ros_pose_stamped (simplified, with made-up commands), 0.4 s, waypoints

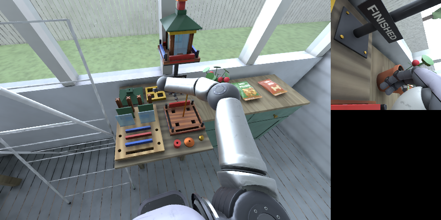R 623 -250 904, -16 -29 -95, 69 -71 10, 45, tips 13 10 105, 20 68 105, 5 69 105, -8 34 55. Base. Head -15 51. Camera 125 -22 1440, 61 -17 -78, -27 -96 0
pose: {position: {x: 0.6235, y: -0.2496, z: 0.9045}, orientation: {x: 0.917, y: 0.364, z: -0.127, w: 0.106}}
gripper: {position: 0.0455}
thumb: {thumb_x: 0.0125, thumb_y: 0.0103, thumb_z: 0.1045}
index: {index_x: 0.0197, index_y: 0.0683, index_z: 0.1053}
middle: {middle_x: 0.0052, middle_y: 0.0685, middle_z: 0.1048}
ring: {ring_x: -0.0083, ring_y: 0.0338, ring_z: 0.0554}
base: {forward: 0.0000, left: 0.0000, turn_left: 0.000}
head: {pan: -0.269, tilt: 0.890}

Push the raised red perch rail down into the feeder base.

pose: {position: {x: 0.6216, y: -0.2431, z: 0.9053}, orientation: {x: 0.971, y: 0.213, z: -0.084, w: 0.075}}
gripper: {position: 0.0458}
thumb: {thumb_x: 0.0126, thumb_y: 0.0101, thumb_z: 0.1045}
index: {index_x: 0.0197, index_y: 0.0685, index_z: 0.1053}
middle: {middle_x: 0.0052, middle_y: 0.0686, middle_z: 0.1048}
ring: {ring_x: -0.0083, ring_y: 0.0340, ring_z: 0.0549}
base: {forward: -0.0001, left: 0.0001, turn_left: 0.000}
